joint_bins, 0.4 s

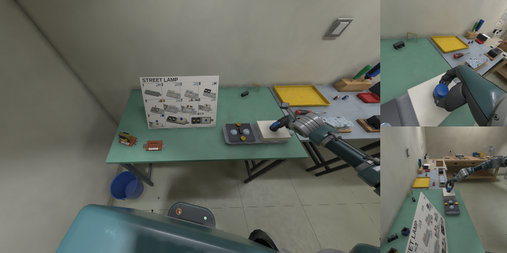R joints 54 67 -72 92 38 -48 90, 608 -368 952, 22 24 -95, 77 -64 2, 34, tips 17 18 124, 24 67 125, 6 67 124, -10 43 56, -22 41 51. Torso joints 801. Base. Camera 123 10 1512, 56 12 -82, 20 -98 0

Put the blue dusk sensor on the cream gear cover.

138 145 137 153 144 109 120 143 128 122 128 128 139 128 128 137 129 128 127 131 128 126 131 128 128 128 128
